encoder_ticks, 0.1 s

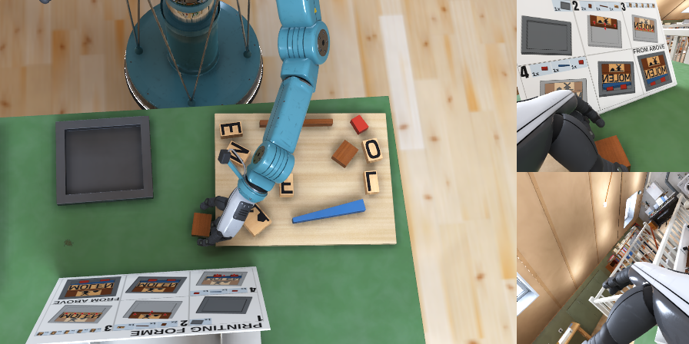R joints 68 3 -33 118 -1 -86 121, 550 -9 529, 64 77 1, 77 -64 1, 96, tips 15 -12 123, 21 106 124, 4 106 125. L joints 35 30 -5 67 54 -52 19, 629 357 42, 23 -57 -79, -93 -36 0, 42, tips 15 -7 125, 15 -85 126, 6 -44 74. Torso joints 351. Base. Camera 906 518 1492, -29 -7 -96, -42 91 6
2826,2084,1669,3388,2039,1075,3421,96,15,-12,123,21,106,124,4,106,125,2449,2394,1991,2805,2666,1461,2267,42,15,-7,125,15,-85,126,6,-44,74,351,0,0,2048

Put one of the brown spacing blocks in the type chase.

2826,2084,1669,3388,2039,1075,3421,96,15,-12,123,21,106,124,4,106,125,2445,2393,1990,2792,2692,1463,2229,38,15,-10,125,15,-81,126,6,-44,75,351,0,0,2048
